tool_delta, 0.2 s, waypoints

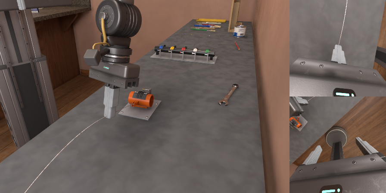R -318 42 500, 0 100 0, -75 0 -66, 110. L -86 274 459, -15 97 -19, -79 0 61, 0. Camera 354, -1 45 89, 100 2 0

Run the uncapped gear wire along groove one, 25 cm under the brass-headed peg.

R500500500 L499504492499503507500
